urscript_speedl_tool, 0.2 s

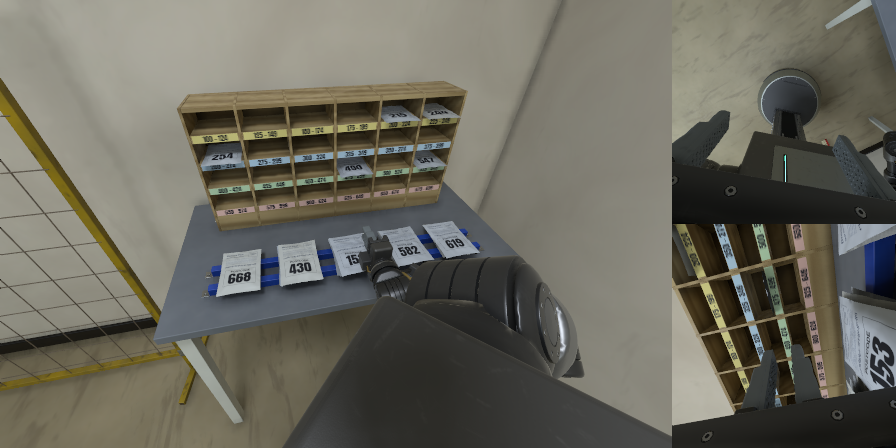R 83 493 566, -21 0 98, 0 100 0, 17. L -274 113 -47, 0 100 0, 55 0 83, 110. Base. Head -57 39. Camera 1402, 0 63 78, 100 0 0

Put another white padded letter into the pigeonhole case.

speedl(in_tool([-0.041, 0.032, -0.206, 0.00, 0.00, 0.00]), a=5) # right
rq_move(216) # right
speedl(in_tool([0.000, 0.000, 0.000, 0.00, 0.00, 0.00]), a=5) # left
rq_move(0) # left
set_base([0.000, 0.000, 0.00])
set_head([0.00, 0.00])
